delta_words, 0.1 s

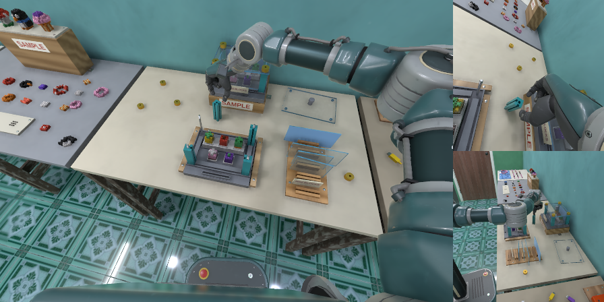R -27 428 502, -1 100 0, -79 -1 62, 21, tips 15 22 124, 15 72 126, 6 44 74, -10 41 66, -21 39 60. Base. Head 2 57. Camera 541, 0 84 55, 100 0 0

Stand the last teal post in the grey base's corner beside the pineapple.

R left 4 down 12 near 3 tipaway 0t500500500i500500500m500500500r500500500l500500500 B500500500 E499500
